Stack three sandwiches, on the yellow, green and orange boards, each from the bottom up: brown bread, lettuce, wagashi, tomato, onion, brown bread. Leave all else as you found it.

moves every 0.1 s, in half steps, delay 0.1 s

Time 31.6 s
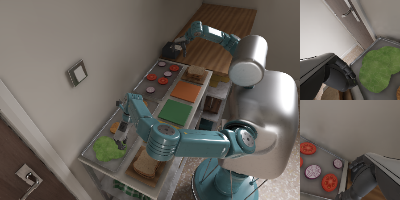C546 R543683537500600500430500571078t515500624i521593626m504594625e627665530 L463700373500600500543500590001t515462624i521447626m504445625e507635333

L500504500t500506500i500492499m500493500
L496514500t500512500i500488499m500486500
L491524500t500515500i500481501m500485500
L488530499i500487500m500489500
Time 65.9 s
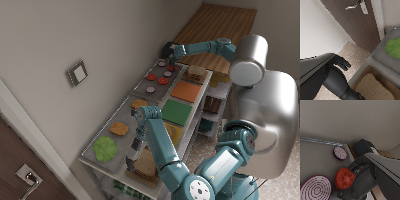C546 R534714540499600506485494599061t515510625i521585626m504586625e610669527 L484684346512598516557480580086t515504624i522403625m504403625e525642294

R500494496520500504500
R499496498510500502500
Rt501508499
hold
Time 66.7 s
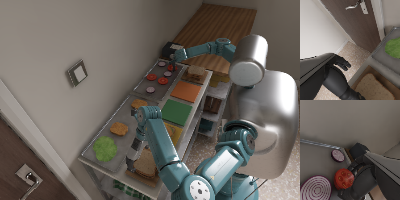C546 R534712540498599516485484598057t515511624i522583625m504583625e610669527 L484684346512598516557480580086t515504624i522403625m504403625e525642294

R518498533t500507500i499495500
R518500536
R511500523t499496500i500503500m500502500
hold
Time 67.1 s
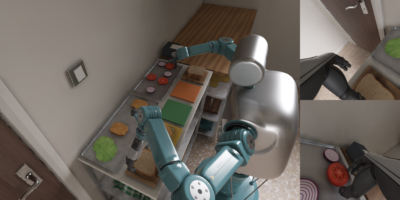C546 R537712546497599517485483597048t515517624i521579625m505580625e615668528 L484684347512598516557480579086t515504624i522403625m504403625e525642294

R500500500
hold
hold
R488496493494512501500t500496500i500504500m500503500
R478494486487524502500t500491500i500509500m500509500
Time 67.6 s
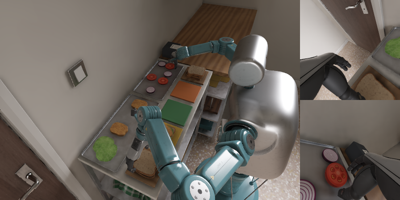C546 R537712546497599516486484598056t515512624i521582626m504583625e613668528 L484684347512598516557480580086t515504624i522403625m504403625e525642294

R472494485486530503500t500489500i500511500m500510501
R478494486486532503500m500508500
R480494487485534501500
R480494487483534502500e452490483
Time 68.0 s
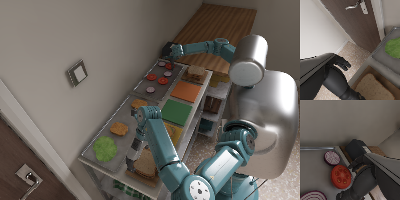C546 R533711543498600506508494599077t514501625i521593626m504593625e603668525 L484684347512598516557480580086t515504624i522403625m504403625e525642294

R479496488484532503500e456482483
R479494488486532503500e458478483
R478494486486534503500e456478479
R477496485486532503500e458480478
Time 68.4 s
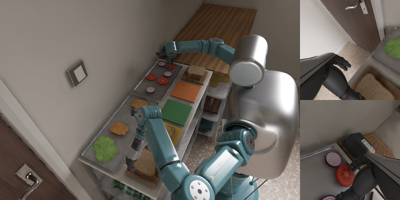C546 R528710540497600495532506595079t515500624i521593626m504594625e594664521 L484684347512598516557480580086t515504624i522403625m504403625e525642294

R480502485489522501500e466486481
R485510487494512501500e478492486
R491510482e490492494
R497504470e495486498
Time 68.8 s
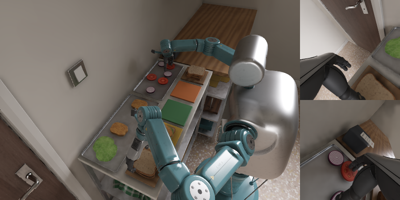C546 R524711536494599489545512589079t515500624i521593626m504594625e589662518 L484684347512598516557480580086t515504624i522403625m504403625e525642294

R501502457e497484499
R502502450e495482498
R501502453m500499501e496478495
R502502463e496478495
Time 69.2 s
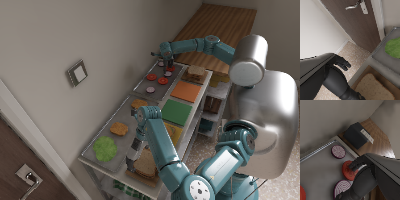C546 R524711528494599490545512589079t515500624i521594626m504594625e588658518 L484684346512598516557480580086t515504624i522403625m504403625e525642294

R506502490e503480501
R512502516e512484507
R518502531m499500500e517492512
R518500533e517496512
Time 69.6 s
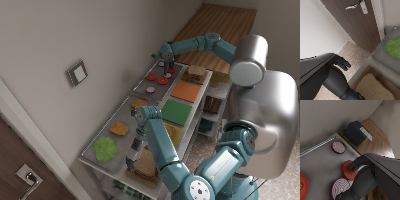C546 R526711527494599490545512589078t515500624i521593626m504592626e590654519 L484684346512598516557480580086t515504624i522403625m504403625e525642294

R511496522
R504490513500500500500m500502500
R510492520505500497500
R518496533513500494500
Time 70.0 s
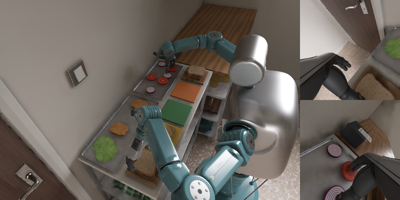C546 R528710531495599490545512589079t515500624i521593626m504593626e592653520 L484684347512598516557480580086t515504624i522403625m504403625e525642294

R522502540516500492500
R519502540514500493500
R512500525
R504500509504500498500
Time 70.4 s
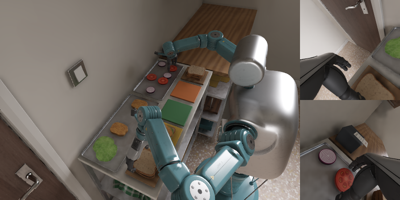C546 R532710539500600499545501589079t515500624i521593626m504594625e594653521 L484684347512598516557480580086t515504624i522403625m504403625e525642294

hold
hold
R500500500
R503502501t501502500i500499500m500499500
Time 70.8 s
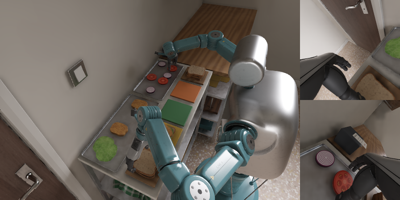C546 R533710540500600500545500589079t515500624i521593626m504594625e594653521 L484684346512598516557480580086t515504624i522403625m504403625e525642294

R504508500t501510501i500494501m500497500
R504514500t501503500i500498500m500499500
R503516501t500511500i500493500m500496499
R500514500t500496499i500502499m501500500
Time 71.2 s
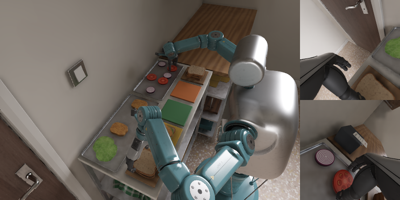C546 R533712540500600500545500589069t515506625i521589626m504592625e594654521 L484684347512598516557480580086t515504624i522403625m504403625e525642294

R500512500
R500508500t500492500
R500504500t500496500m500501500
Rt500499500
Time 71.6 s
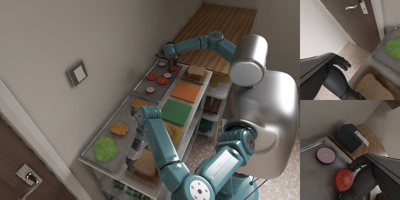C546 R533714540500600500545500589075t515501624i521592625m505592625e594655521 L484684347512598516557480580086t515504624i522403625m504403625e525642294

hold
R500500500
Rt500503500i500496500m500497500
R501502502t500508500i500494500m500492500
R503504501t500506500i500494500m500490500
Rt500505500i500494500m499495500
Rt500505500i500494500m499495500
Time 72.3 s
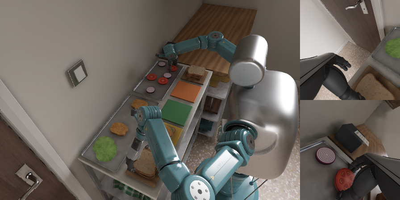C546 R534714540500600500545500589065t515506624i521585625m504586625e594655521 L484684346512598516557480580086t515504624i522403625m504403625e525642294

R500504500498500501500
R500506500496500502500t500501500i500499500m500499500
R500506500495500503500t500505500i500496500m500498499
Rt500510500i500494500m500497500
R499504498505500496500
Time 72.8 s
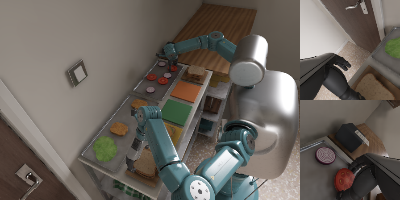C546 R534714540499600499545502589064t515506624i521585625m504585625e595655522 L484684346512598516557480579086t515504624i522403625m504403625e525642294

R498500496515500490500
R497494495522500489500t500509500i500494500m500496500e470488484
R499492498522500489500e473478482
R506494513514500493500i500494500
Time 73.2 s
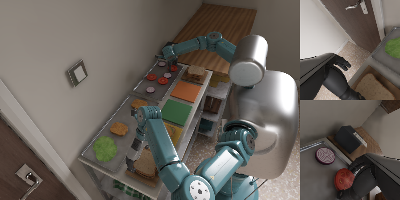C546 R533713540505599509545489589060t515508624i521583625m504584625e590653519 L484684346512598516557480580086t515504624i522403625m504403625e525642294

R514498529t500509500
R520500537t500499500i500502500
R518498536t500497500
R511500523
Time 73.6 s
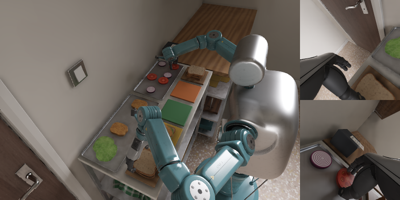C546 R536713545507599514544485588052t515513624i521579625m504581625e593652520 L484684346512598516557480579086t515504624i522403625m504403625e525642294

hold
Rt500501500
R500500500
Rt500502500
R497496495493500504500t500496500i500506500m500506500
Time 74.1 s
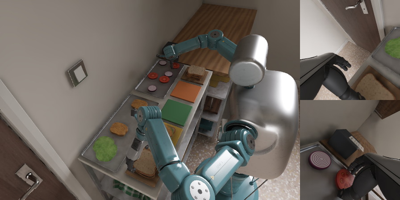C546 R537712547507599514544485588055t515510624i521581625m504581625e594652521 L484684346512598516557480580086t515504624i522403625m504403625e525642294

R494492483482498509500t500489500i500512500m500512500
R490488474473498513500t500489500
R488486470469498515500t500493500
R490490474473498513500t500498500
